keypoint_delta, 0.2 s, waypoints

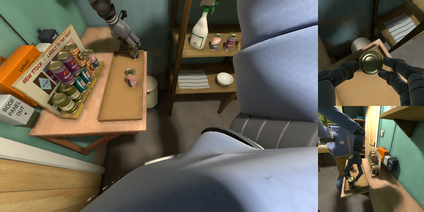R -166 412 683, 22 90 37, 85 0 -52, 45, tips 0 -37 177, 15 35 178, -15 27 178. Base. Camera 499, 0 84 54, 100 0 0

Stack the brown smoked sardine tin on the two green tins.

R500500500516500491484500510t500520494i500486497m500487496 B500500500
